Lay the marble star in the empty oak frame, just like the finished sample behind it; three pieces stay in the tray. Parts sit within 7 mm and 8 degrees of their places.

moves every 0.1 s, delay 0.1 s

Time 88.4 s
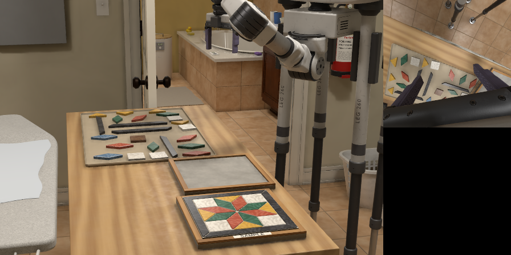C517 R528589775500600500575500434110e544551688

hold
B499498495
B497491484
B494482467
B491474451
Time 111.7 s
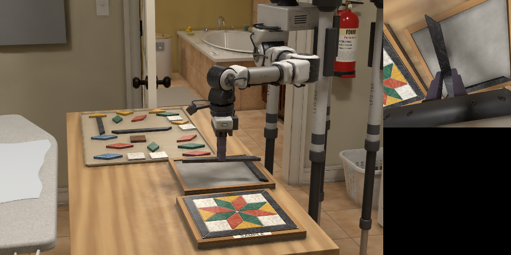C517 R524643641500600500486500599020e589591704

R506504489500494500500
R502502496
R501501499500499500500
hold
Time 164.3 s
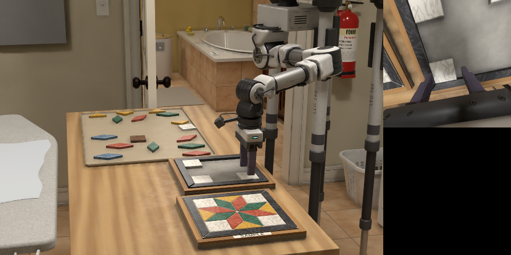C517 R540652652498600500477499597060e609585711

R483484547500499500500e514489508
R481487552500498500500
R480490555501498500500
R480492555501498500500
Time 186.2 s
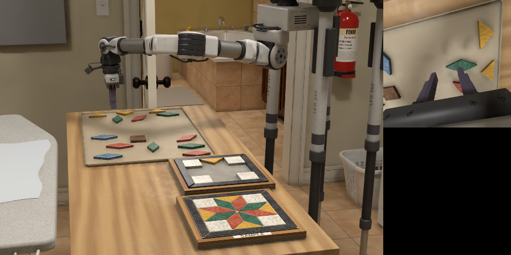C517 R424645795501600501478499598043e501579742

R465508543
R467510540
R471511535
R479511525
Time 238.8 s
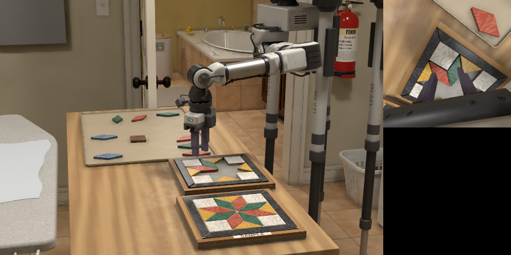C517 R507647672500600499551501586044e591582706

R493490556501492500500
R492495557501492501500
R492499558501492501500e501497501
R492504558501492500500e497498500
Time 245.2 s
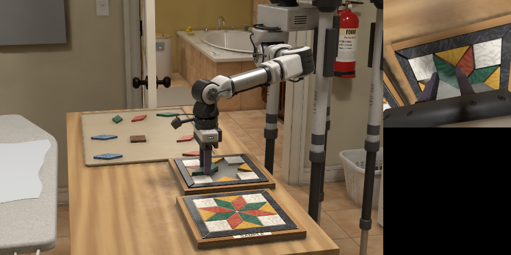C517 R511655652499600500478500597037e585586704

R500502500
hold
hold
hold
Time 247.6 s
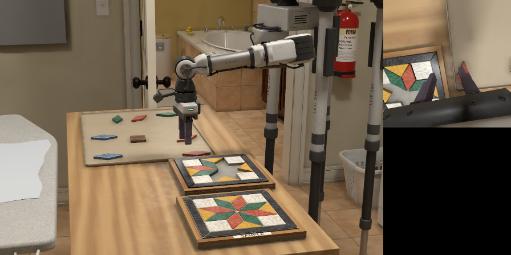C517 R495645692499600500469500595049e585575706

R479496552501496500500
R479498552501496500500
R478498553500497500500
R478498553500497500500
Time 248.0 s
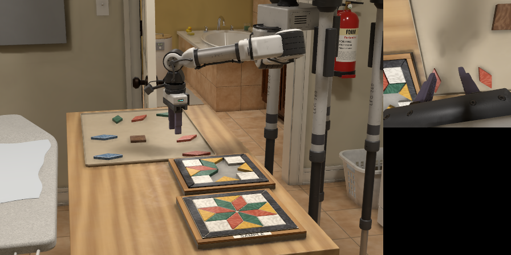C517 R485643716500600500463500593049e574571706

R479499553500497500500
R479499552501497500500
R479500552501496500500
R479500553500496500500
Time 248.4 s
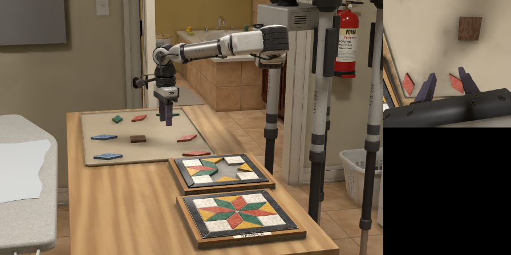C517 R477643737500600500459500591049e560569708

R479501553500497500500
R478501553500497500500
R478502552501496500500
R479503552500496500500
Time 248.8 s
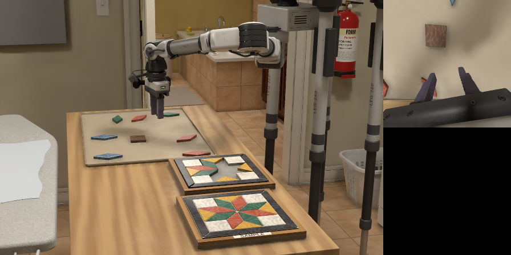C517 R468643759500600500454500589049e542567713

R479504552500497500500
R479504552500497500500
R479504552501497500500
R479506552500496501500
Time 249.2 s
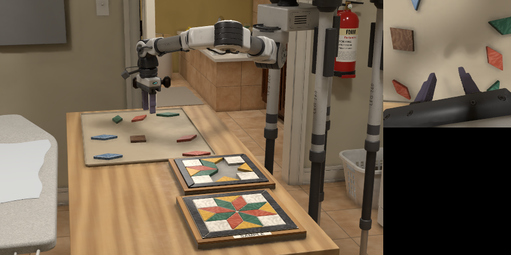C517 R459645780501600500450500587049e524568723

R479508552500496501500
R480510549500497500500
R483511541500497500500
R488512530
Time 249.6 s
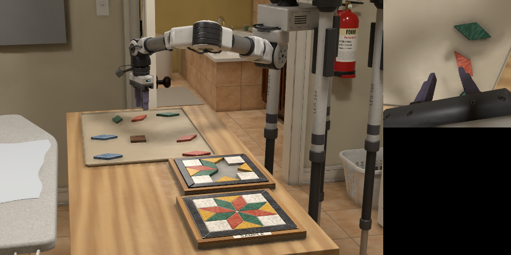C517 R451648800501600500446500584049e509570735

R493510517
R497508507
hold
hold
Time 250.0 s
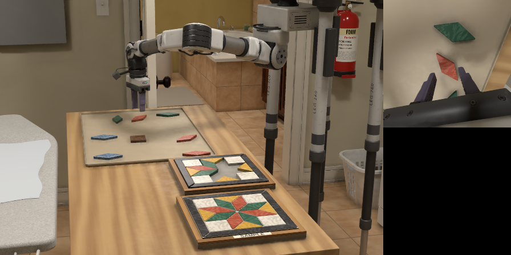C517 R449652807500600500445500583049e505572739

hold
R501505500501499500500
R501511500
R501516500500499500500
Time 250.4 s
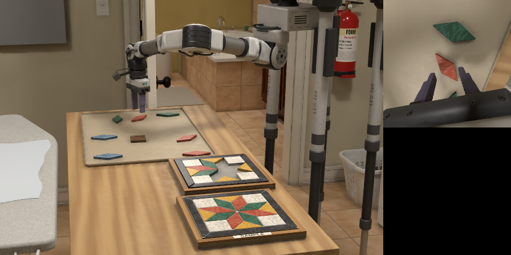C517 R449654807500600501444500583049e505573738

R500516501
R500514501e498510499
R500510500
R500506499
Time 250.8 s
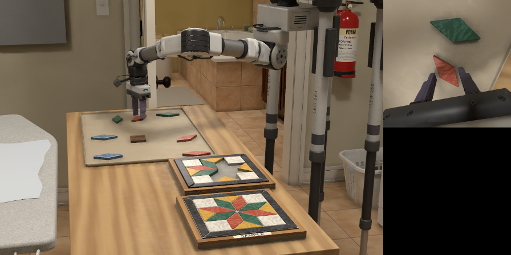C517 R449660807500600500444500583049e504577738

hold
hold
R500500500500499500482
hold
hold
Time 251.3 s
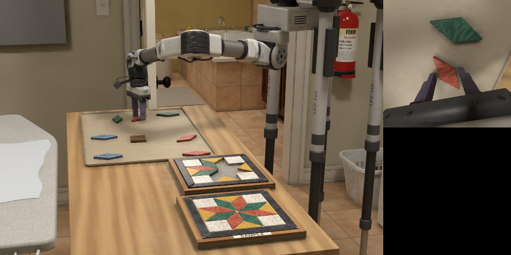C517 R449660807500600500443500582049e504577738

hold
hold
hold
hold
R500499500500500501493
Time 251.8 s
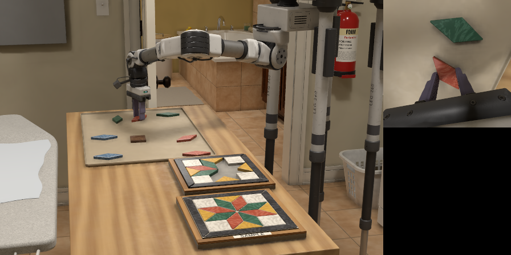C517 R449660807500600500443500582037e504577738

R500499500500500501504
hold
R500500500
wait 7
R501494498
R503487494
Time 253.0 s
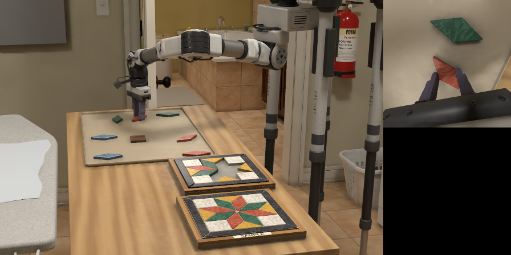C517 R449660807499600500443499582037e504577738

R509481485500499500500
R515479475500498499500
R520481463500497499500
R524483456500496500500
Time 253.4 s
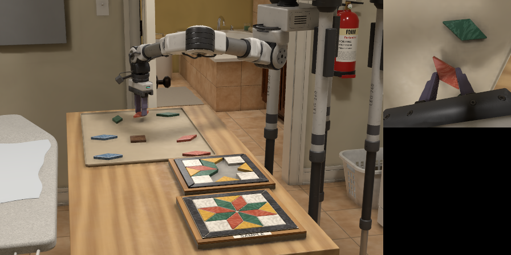C517 R453653800500600500442500581037e513571731

R527487452500496500500
R527489451500496500500
R527492451500496499500
R527493451500495499500
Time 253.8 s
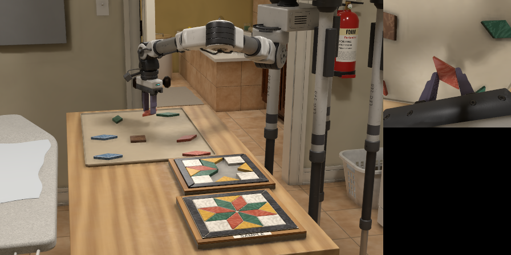C517 R464648780499600500437499578037e532566719

R528494451500496500500e549506475
R528495450500496500500e552516474
R527497450500496500500e551514479
R527498450500495499500e549504487
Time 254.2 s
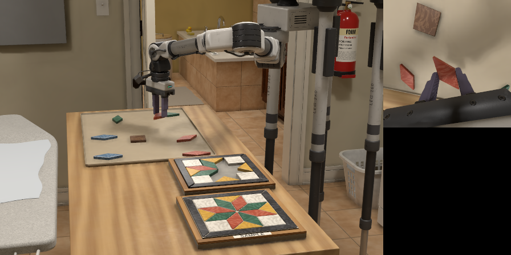C517 R475645760499600501433499574037e552570709

R527498451499496500500e549500491
R528498451499496500500
R528499451500496500500
R527500451500495499500
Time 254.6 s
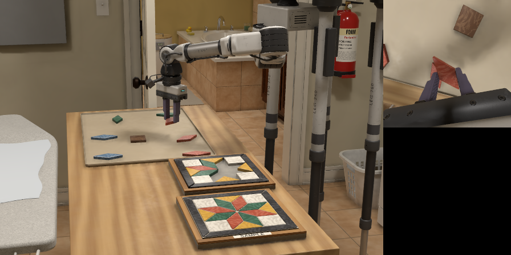C517 R486645740499600500428499570037e572570706

R527500450500496500500
R527500450500496500500
R528502450500496500500
R528502451499495500500
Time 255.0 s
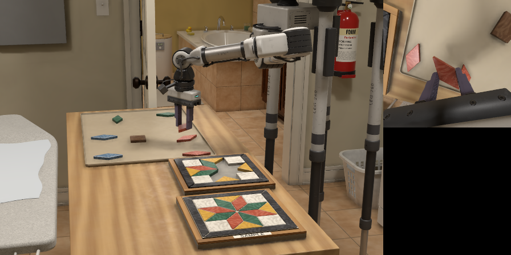C517 R497645720499600501424499565037e588571708

R528503451499496500500
R527503451500496500500
R527505450500496499500
R527506450500495499500
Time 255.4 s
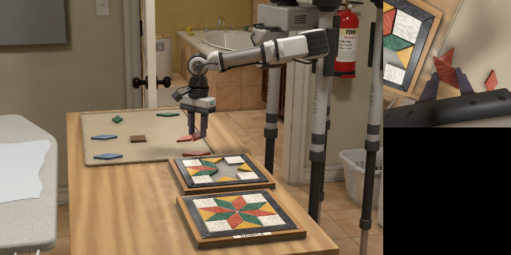C517 R508646700499600501421499561037e599573710

R528507451499496500500e517511503
R527508453499496500500
R524510458499496500500
R519512465500497500500
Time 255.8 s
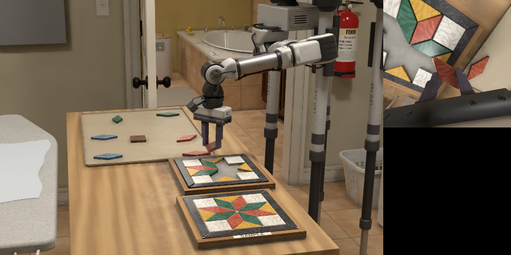C517 R518648683499600500418499557037e604577711

R512511477500498500500
R506509488
hold
hold
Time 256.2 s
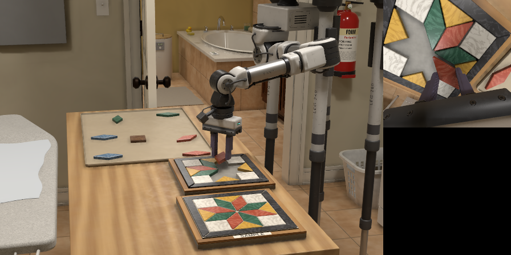C517 R524653672499600500416499554037e606580710

R500500500
hold
hold
R500502500
R499504500
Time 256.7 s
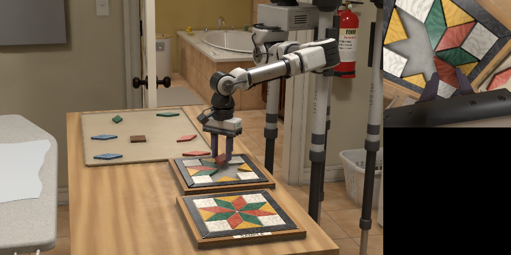C517 R524653672499600500416499554037e606580710

R499506500
R500507500499499500500
R500506500
R500503501500500500500
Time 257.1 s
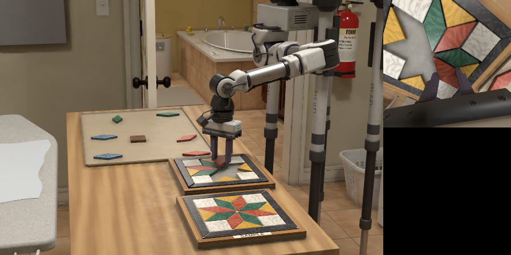C517 R524656672499600500415500553037e605581710

R500501500
hold
R500500500
hold
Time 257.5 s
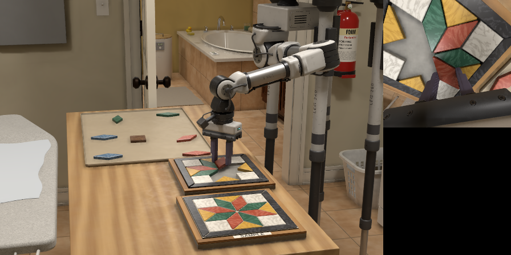C517 R524657672499600500415499553037e605582710

hold
R500500500500500500510
R500500500500500500507
hold
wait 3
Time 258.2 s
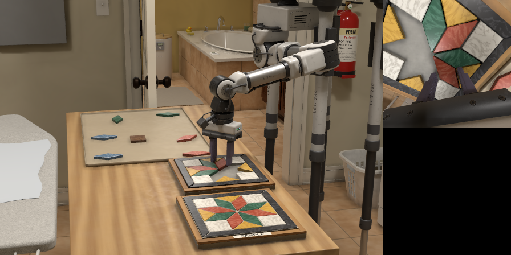C517 R524657672499600500415499553044e605582710

R499497502
R498491505
R496486513500501500500
R493483524500503500500
R489483536500504500505
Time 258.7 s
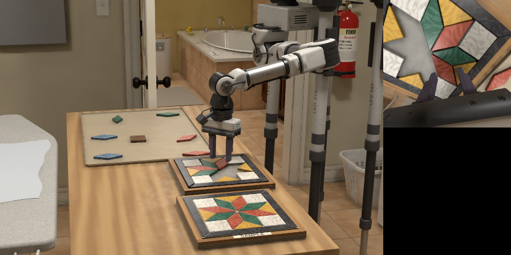C517 R523653674499600500416499554044e606580710

R485485546500505500500
R483488552500506500500
R482490554500506500500
R482492553501506500500
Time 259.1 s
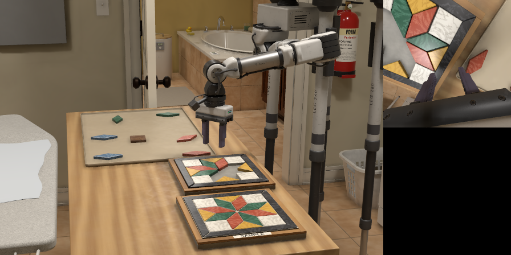C517 R516647694499600499420500560049e605573712

R482493554501506500500
R483494554501506500500
R483495555500507500500e480496495
R482497554500506500500
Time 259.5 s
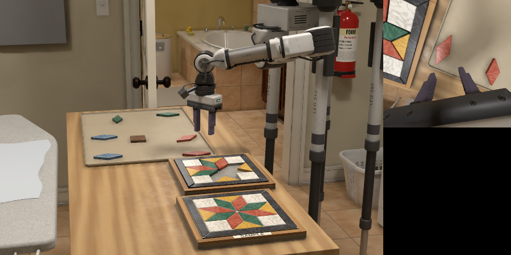C517 R510644716499600500426500567049e598570710

R482498554501506500500
R482498554501506500500
R483498555501507500500
R483498555500506500500
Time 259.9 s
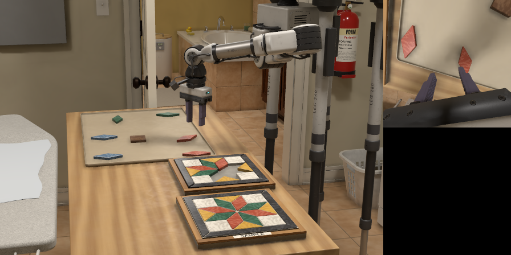C517 R502643738499600500432500573049e585568708

R483499554500506500500
R482500554500506500500
R482501554501506500500
R482501554501506500500
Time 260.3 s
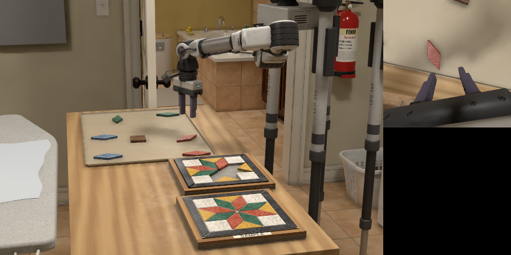C517 R495643760500600499438500579049e565565709

R483502554501506500500e444503510
R483502554500507500500e441517510
R483503555500506500500e440520514
R482504554500506500500
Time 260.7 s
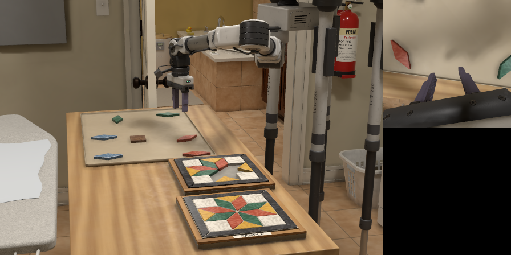C517 R489644779500600500445500583049e547567711

R482505554501506500500
R483506554501506500500
R483508554500506500500
R484510550500506500500
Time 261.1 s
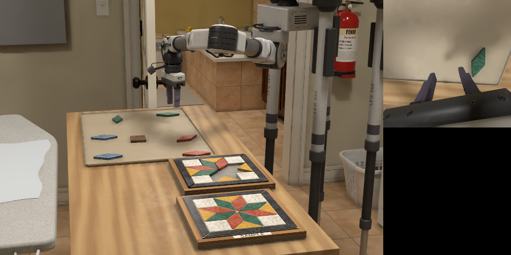C517 R481646804500600500453500588049e518571726

R486512543500505501500
R490512531501504501500
R495511517
R498508507
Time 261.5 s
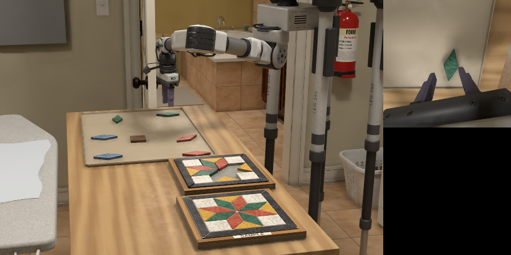C517 R476651820500600500459500591049e506574736

R499504502500501500500
hold
hold
hold
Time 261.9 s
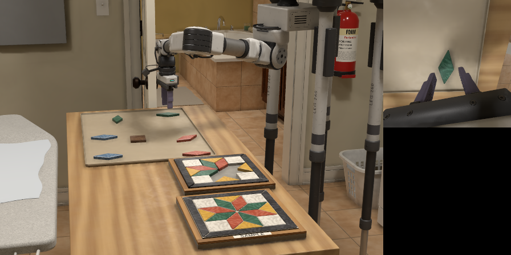C517 R476652821500600500460500592049e506574737

R501505499500498500500
R501511499500497500500
R501516499500497500500
R501516499500498500500
R501513499
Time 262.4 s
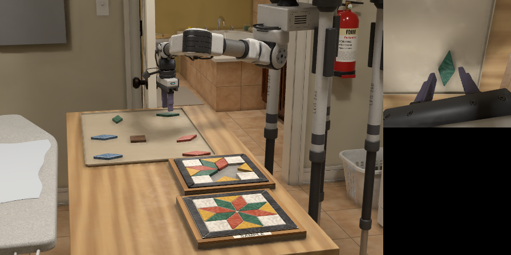C517 R476656821500600500457500590049e505576737

R500510500
hold
R500502500
hold
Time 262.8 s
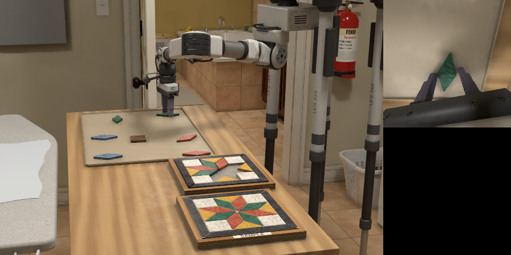C517 R476660820500600500456500590049e505578737

R500500500500500500482
hold
hold
hold
hold
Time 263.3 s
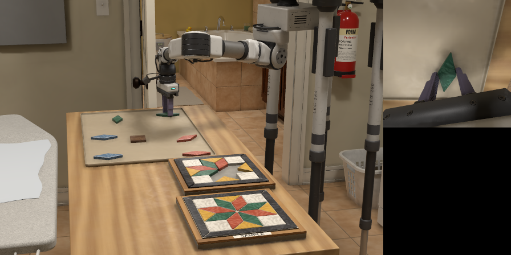C517 R476660820500600500456500590037e505578737

hold
R500500500500500500493
R500500500500500500504
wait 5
R501494497
R503487493500499500500
R506482483500498500500
R510480473500497500500
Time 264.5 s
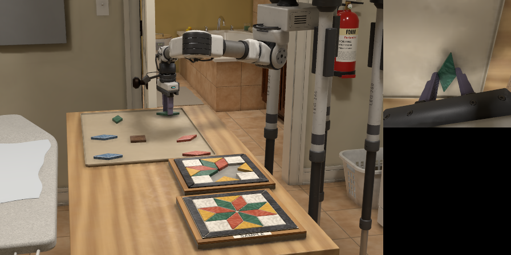C517 R477657819500600500455500590037e508575734

R514481461500496500500e537490467
R517483453500495500500
R519487449500494500500
R519489449500494500500
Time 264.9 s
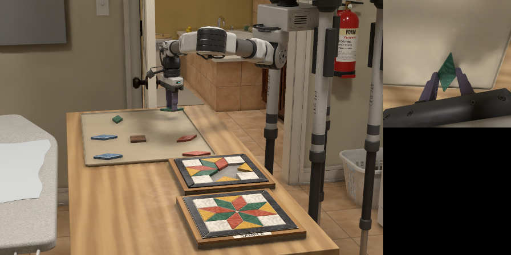C517 R482651805500600500451500587037e520572724

R519492449500495500500
R519493448500495499500
R519495447500495499500
R519495448500494500500
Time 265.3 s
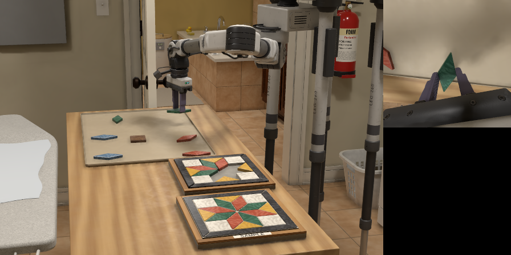C517 R491647781500600501444499583037e549570710

R519496448499494500500e559503487
R519497448499495500500e558504491
R519498447500495499500
R519498447500495500500
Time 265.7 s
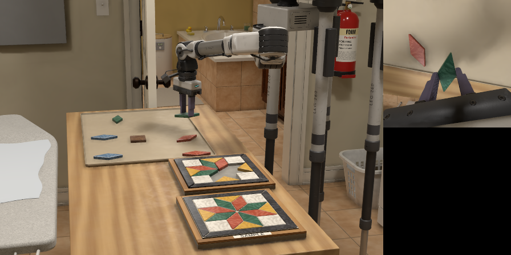C517 R498645760499600500438499578037e574571706

R519499448499494500500
R519499448499494500500
R519500447500495499500
R519500447500495499500
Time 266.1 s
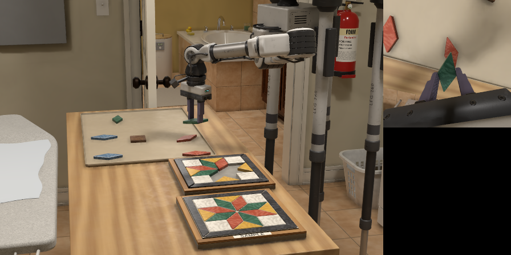C517 R505645742499600500432499574037e589572708

R519501448500495500500
R519501448499494500500
R519502448499494500500e525508507
R519502448499495500500
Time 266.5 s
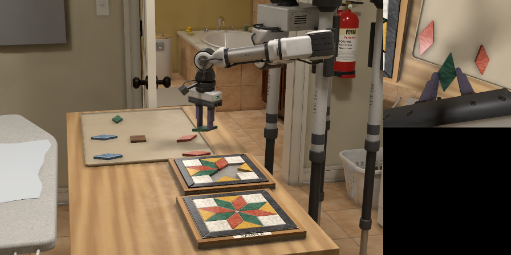C517 R514645718500600501426500568037e605574712

R519503447500495500500
R519503447500495500500
R519505448500495500500
R519506448499495500500
